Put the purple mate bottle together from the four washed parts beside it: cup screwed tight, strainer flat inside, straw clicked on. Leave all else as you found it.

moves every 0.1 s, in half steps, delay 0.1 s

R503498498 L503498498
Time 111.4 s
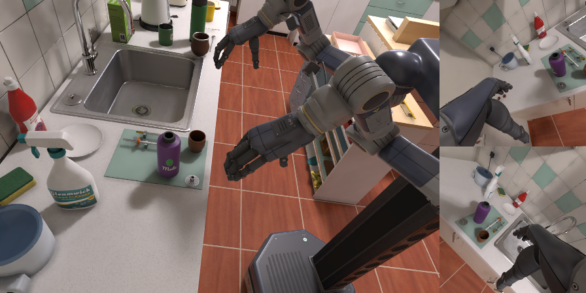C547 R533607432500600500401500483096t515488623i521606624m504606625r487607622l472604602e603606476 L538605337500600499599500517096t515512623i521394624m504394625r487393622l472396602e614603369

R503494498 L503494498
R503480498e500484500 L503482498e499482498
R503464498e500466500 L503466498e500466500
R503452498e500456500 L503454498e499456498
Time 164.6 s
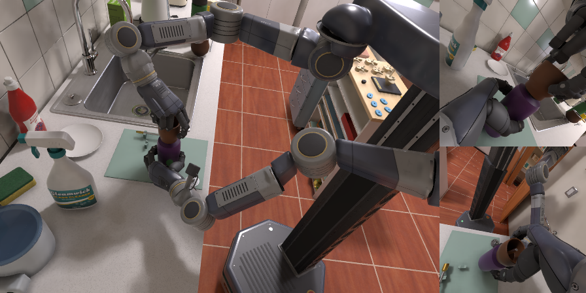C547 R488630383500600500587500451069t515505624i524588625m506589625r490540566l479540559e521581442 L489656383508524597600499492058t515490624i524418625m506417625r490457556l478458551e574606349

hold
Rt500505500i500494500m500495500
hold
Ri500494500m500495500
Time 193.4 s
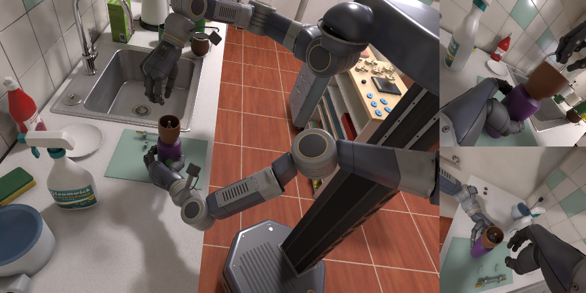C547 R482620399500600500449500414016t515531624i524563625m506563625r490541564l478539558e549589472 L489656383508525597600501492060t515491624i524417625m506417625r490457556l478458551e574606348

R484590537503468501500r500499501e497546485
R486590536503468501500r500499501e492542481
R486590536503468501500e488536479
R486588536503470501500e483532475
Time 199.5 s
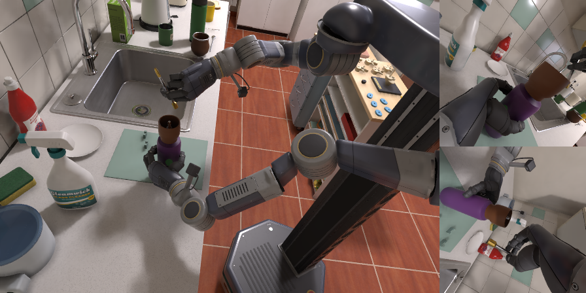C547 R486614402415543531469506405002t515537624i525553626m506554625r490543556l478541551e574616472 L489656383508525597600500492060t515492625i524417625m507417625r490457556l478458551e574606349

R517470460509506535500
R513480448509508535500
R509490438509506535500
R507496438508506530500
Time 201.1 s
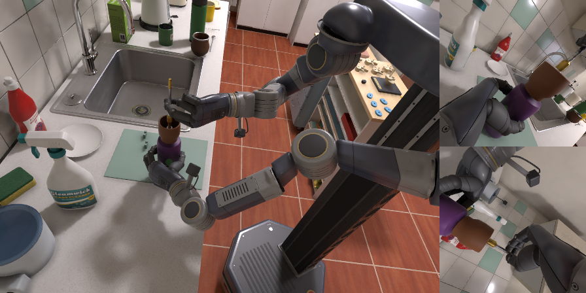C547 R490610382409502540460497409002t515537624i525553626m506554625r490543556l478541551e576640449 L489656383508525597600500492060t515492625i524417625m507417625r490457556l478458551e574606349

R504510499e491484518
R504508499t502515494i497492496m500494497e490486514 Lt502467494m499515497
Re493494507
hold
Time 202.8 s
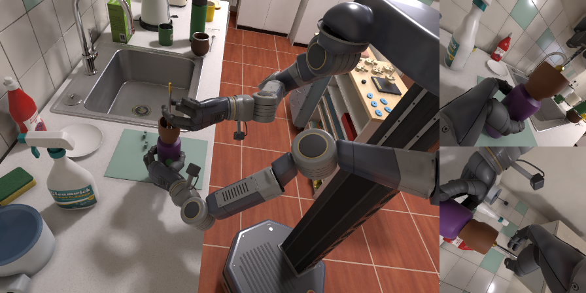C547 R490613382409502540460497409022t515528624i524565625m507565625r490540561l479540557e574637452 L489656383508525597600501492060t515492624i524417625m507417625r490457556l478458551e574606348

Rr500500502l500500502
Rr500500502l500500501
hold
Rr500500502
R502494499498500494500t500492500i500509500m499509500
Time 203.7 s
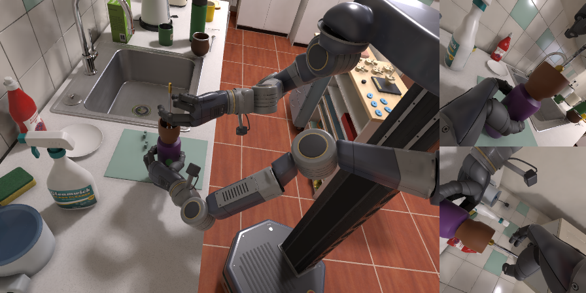C547 R489610383409513539461497408053t515513624i524582626m506581626r490540566l479539559e570637451 L489656383508525597600501492060t515492624i524417625m507417625r490457556l478458551e574606348

R502472499487494466500
R502474499488494467500
R503476501488496467500
R503478501487496466500
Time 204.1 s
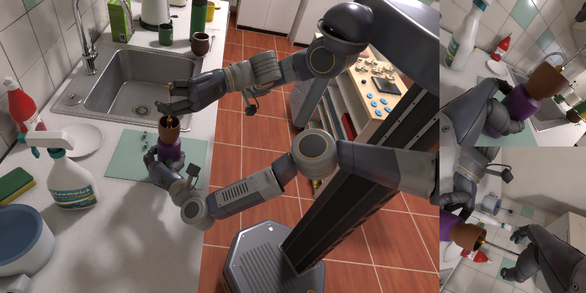C547 R489605383414539533464499407064t515507624i524587626m507587625r490540566l479539559e554631449 L489656383508524597600501492060t515492624i524417625m507417625r490457556l478458551e574606348

R500482500487494466500
R500484500488494467500
R500488500489496466500
R500490500488496465500
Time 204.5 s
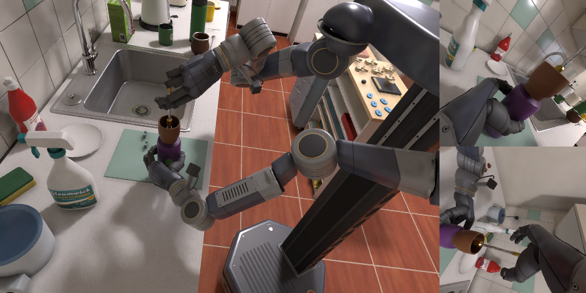C547 R489602383426562525467499406065t515507624i524587626m507587625r490540566l479539559e542622449 L489656383508525597600501492060t515492624i524417625m507417625r490457556l478458551e574606349

R500492500489496466500
R500494500489494466500
R498496501489494466500
R497498499489496466500
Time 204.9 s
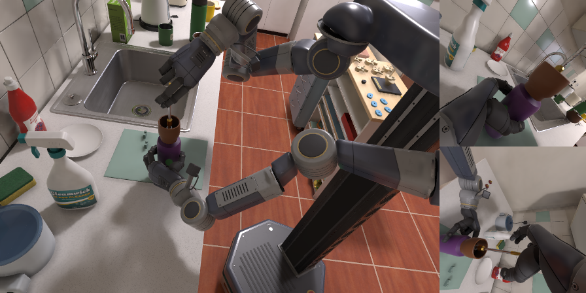C547 R489602383445582517471499404065t515507624i524587626m507587625r490540566l479539559e536616447 L489656383508525597600501492060t515492624i524417625m507417625r490457556l478458551e574606349

R499500498489496466500
R498504497489494466500
R497508495488494467500
R496514491486494468500
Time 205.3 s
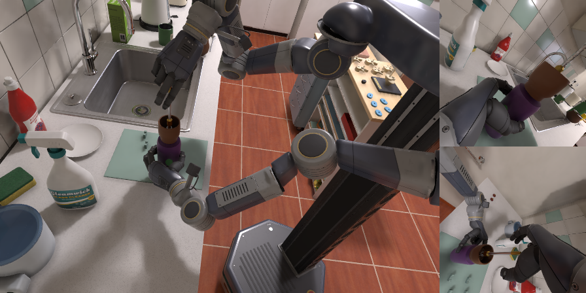C547 R489602383468594507474499403065t515507624i524587626m507587625r490540566l479539559e533613445 L489656383508525597600501492060t515492624i524417625m507417625r490457556l478458551e574606349

R497522485482494469500
R497524485482494473500
R497520485486496478500
R499514488492498484500e499504496
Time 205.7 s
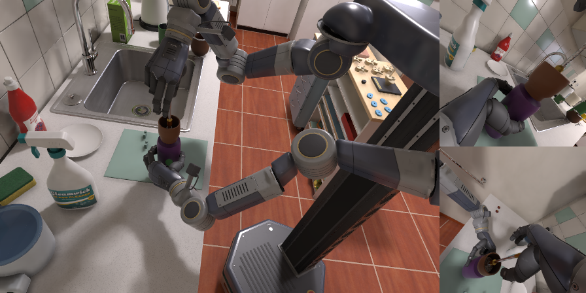C547 R488607380491599494478492403065t515507624i524587626m507587625r490540566l479539559e532616442 L489656383508525597600501492060t515492624i524417625m507417625r490457556l478458551e574606349

R501504494496498493500
hold
hold
hold
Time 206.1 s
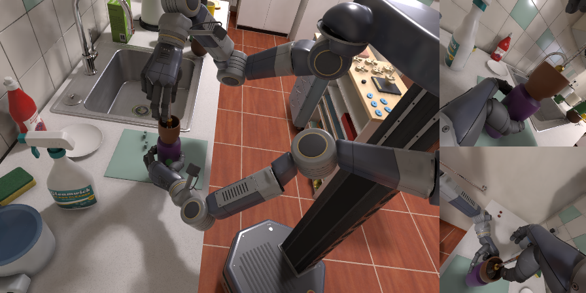C547 R488609378498599490479490403065t515507624i524587626m507587625r490540566l479539559e532616441 L489656383508525597600501492060t515492624i524417625m507417625r490457556l478458551e574606349

R504508499
R504518499503502501500
R503522501
R502520499
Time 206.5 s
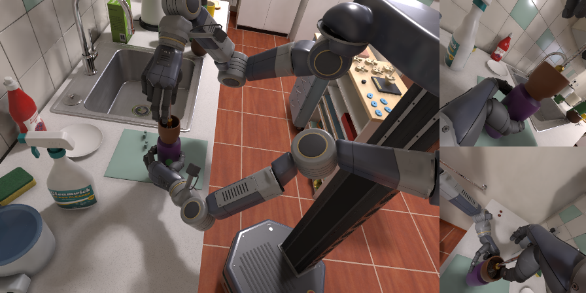C547 R488611378498600490478490403065t515507624i524587626m507587625r490540566l479539559e533618441 L489656383508525597600501492060t515492624i524417625m507417625r490457556l478458551e574606349

R503520498
R503520498
R504518499
R504514499
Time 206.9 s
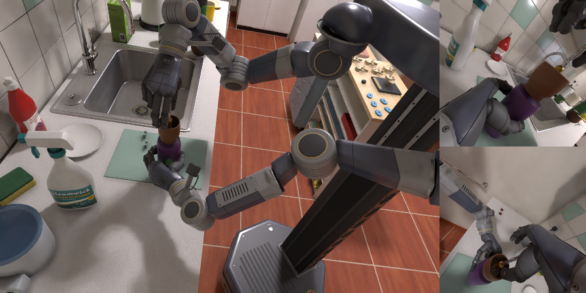C547 R488616378498600491478491403065t515507624i524587626m507587625r490540566l479539559e536621441 L489656383508525597600501492060t515492624i524417625m507417625r490457556l478458551e574606349

R503510501
R503508501
R503512501
R504518499
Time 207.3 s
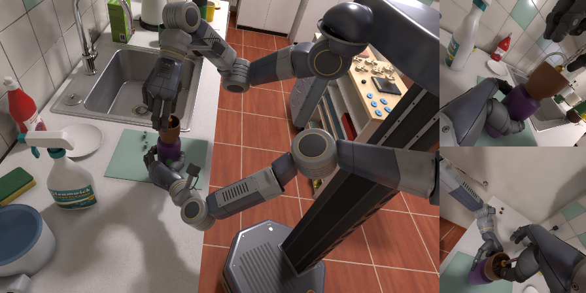C547 R488618378498600491478491403065t515507624i524587626m507587625r490540566l479539559e537622441 L489656383508525597600501492060t515492624i524417625m507417625r490457556l478458551e574606349

R503522498
R502526499
hold
hold
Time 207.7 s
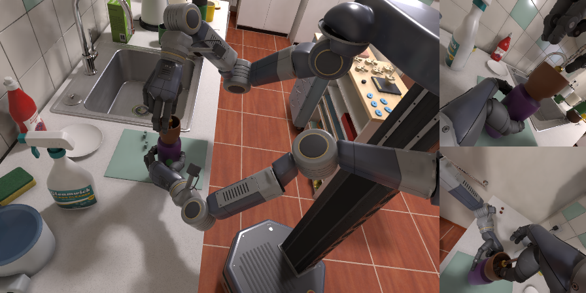C547 R488619378497600491478491403065t515507624i524587626m507587625r490540566l479539559e537623441 L489656383508525597600501492060t515491624i523417625m507416625r490457556l478458551e574607348

R501518502t500506500i500497500m500496500
R503512501t500507500i500496500m500495500
R502502499t500506500i500496500m500495500
R502494499t500505500i500496500m500495500
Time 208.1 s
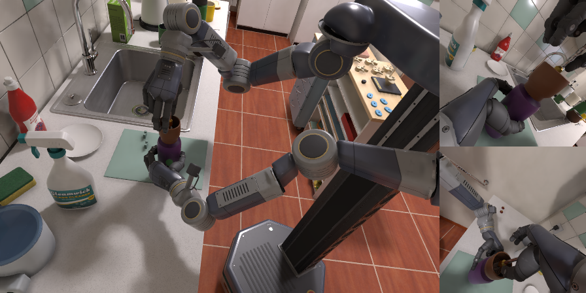C547 R488619378497600492478492403056t515512624i524583626m507583625r490540566l479539559e537623441 L489656383508525597600501492060t515492624i523417625m507417625r490457556l478458551e574607348

R503486501t500504500i500495500m500495500
R504480502t500504500i500495500m500495500
R505476504500500500500t500503500i500495500m500495500
R506478506504500499500t500503500i500494500m500495500
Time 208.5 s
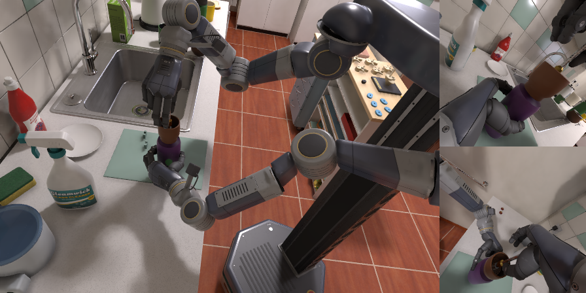C547 R488616379498600491478491403045t515517624i524578626m507576625r490540566l479539559e536621441 L488656383508525597600500492060t515492624i524417625m507417625r490457556l478458551e574606349

R506484508507500500500t500503500i500494500m500495500
R505486511506500498500t500504500i500494500m500495500e491478511
R506486513508500497500t500504500i500494500m500495500e493476514
R506486513509500499500t500504500i500494500m500495500e494474516
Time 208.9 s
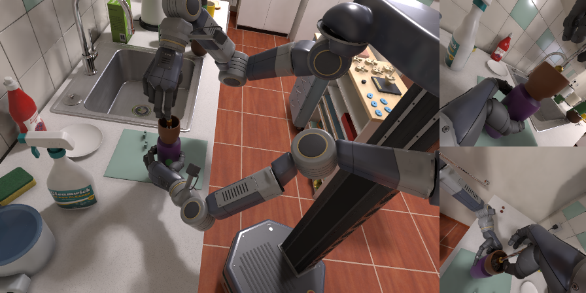C547 R488613381499600496478496403034t515521624i524570626m507570625r490540566l479539559e534617442 L488656383508525597600501492060t515492624i524417625m507417625r490457556l478458551e574606349

R506490508t500504500i500494500m500495500e495476518
R504492507504500499500t500504500i500494500m500495500e497484514
Rt500504500i500494500m500495500e497488507
Rt500504500i500493500m500495500
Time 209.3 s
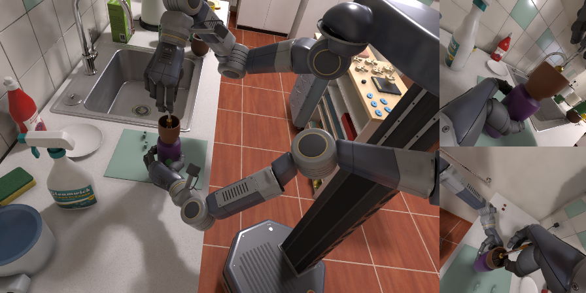C547 R489611384499600500478500402022t515526624i524562626m507563625r490540566l479539559e533613446 L489656383508525597600501492060t515492624i524417625m507417625r490457556l478458551e574606349

Rt500504500i500493500m500494500
R504498499t500505500i500493499m500494500
Rt500505500i500493499m500494500
Rt500505500m500494500
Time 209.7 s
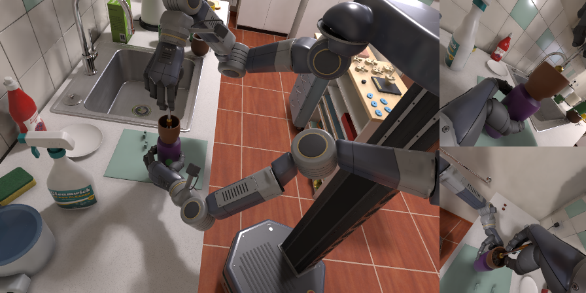C547 R489611384500600500478500402007t515532624i524553626m507555626r490540566l479539559e533612446 L489656383508525597600501492060t515492624i524417625m507417625r490457556l478458551e574606349

Rt500505500m500495500
Rt500505500m500499499
Rt500505500
Rt500505500
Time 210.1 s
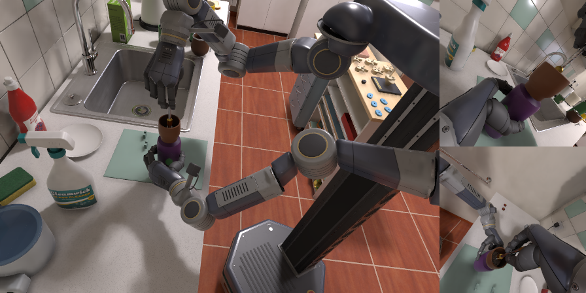C547 R489611384499600500478500402000t515537625i524551625m507553626r490540566l479539559e533612446 L489656383508525597600501492060t515492624i524417625m507417625r490457556l478458551e574606349

R503496498t500502499m500498499 Li500517498m499515497
R503492498t500502499i499498499m499496499r500501498l500500499e498486511
R504490499t500503499i499497499m499495499r500500497l500500498e498480516
R503490501m500497499r500500497l500500497e499484513
